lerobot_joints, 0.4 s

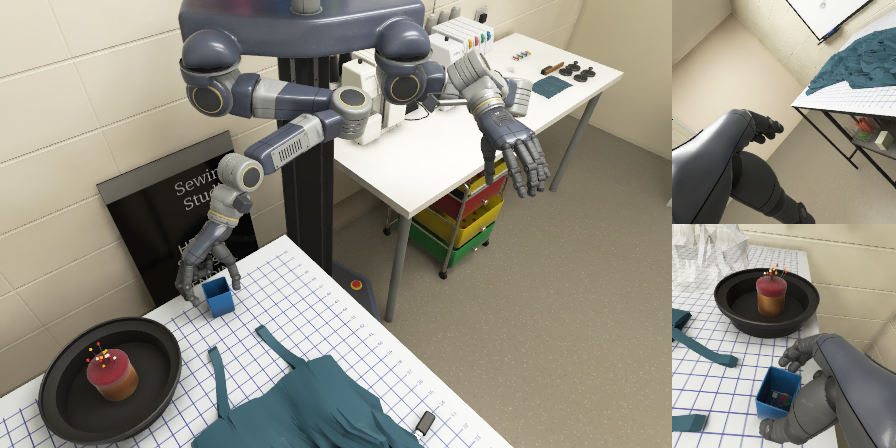R joints -73 81 98 122 -66 -43 27, 472 -233 53, 48 15 -87, 31 -95 0, 66, tips 15 6 125, 24 87 125, 6 87 126, -10 40 66, -21 39 60. L joints 87 78 -56 134 52 -80 41, 438 329 234, 47 16 -87, -87 -8 -49, 96, tips 15 12 123, 21 -106 124, 4 -106 125, -13 -107 122, -28 -104 102. Torso joints 624. Camera 1033 -87 777, -70 11 -71, 15 99 1
{"right_j1.pos": -73.2, "right_j2.pos": 80.7, "right_j3.pos": 98.0, "right_j4.pos": 122.2, "right_j5.pos": -65.9, "right_j6.pos": -43.3, "right_j7.pos": 27.3, "right_grip.pos": 68, "right_thumb_x.pos": 15.2, "right_thumb_y.pos": 6.5, "right_thumb_z.pos": 124.6, "right_index_x.pos": 23.6, "right_index_y.pos": 87.0, "right_index_z.pos": 125.4, "right_middle_x.pos": 6.0, "right_middle_y.pos": 87.1, "right_middle_z.pos": 125.5, "right_ring_x.pos": -10.0, "right_ring_y.pos": 40.1, "right_ring_z.pos": 66.3, "right_little_x.pos": -21.5, "right_little_y.pos": 38.9, "right_little_z.pos": 59.8, "left_j1.pos": 86.5, "left_j2.pos": 77.8, "left_j3.pos": -55.8, "left_j4.pos": 133.6, "left_j5.pos": 52.3, "left_j6.pos": -79.5, "left_j7.pos": 40.9, "left_grip.pos": 100, "left_thumb_x.pos": 15.1, "left_thumb_y.pos": 12.0, "left_thumb_z.pos": 123.1, "left_index_x.pos": 21.1, "left_index_y.pos": -105.7, "left_index_z.pos": 124.2, "left_middle_x.pos": 4.0, "left_middle_y.pos": -106.2, "left_middle_z.pos": 125.3, "left_ring_x.pos": -12.5, "left_ring_y.pos": -106.9, "left_ring_z.pos": 121.6, "left_little_x.pos": -28.1, "left_little_y.pos": -104.4, "left_little_z.pos": 102.2, "t1.pos": 623.6}

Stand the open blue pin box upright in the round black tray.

{"right_j1.pos": -73.2, "right_j2.pos": 80.7, "right_j3.pos": 98.0, "right_j4.pos": 122.1, "right_j5.pos": -66.0, "right_j6.pos": -43.3, "right_j7.pos": 27.4, "right_grip.pos": 58, "right_thumb_x.pos": 15.2, "right_thumb_y.pos": 10.5, "right_thumb_z.pos": 124.6, "right_index_x.pos": 23.6, "right_index_y.pos": 82.1, "right_index_z.pos": 125.5, "right_middle_x.pos": 6.0, "right_middle_y.pos": 81.1, "right_middle_z.pos": 125.5, "right_ring_x.pos": -10.0, "right_ring_y.pos": 40.5, "right_ring_z.pos": 66.2, "right_little_x.pos": -21.3, "right_little_y.pos": 38.9, "right_little_z.pos": 59.7, "left_j1.pos": 86.5, "left_j2.pos": 77.8, "left_j3.pos": -55.8, "left_j4.pos": 133.6, "left_j5.pos": 52.3, "left_j6.pos": -79.5, "left_j7.pos": 40.9, "left_grip.pos": 100, "left_thumb_x.pos": 15.1, "left_thumb_y.pos": 12.0, "left_thumb_z.pos": 123.1, "left_index_x.pos": 21.1, "left_index_y.pos": -105.7, "left_index_z.pos": 124.2, "left_middle_x.pos": 4.0, "left_middle_y.pos": -106.2, "left_middle_z.pos": 125.3, "left_ring_x.pos": -12.5, "left_ring_y.pos": -106.9, "left_ring_z.pos": 121.5, "left_little_x.pos": -28.1, "left_little_y.pos": -104.4, "left_little_z.pos": 102.2, "t1.pos": 623.6}
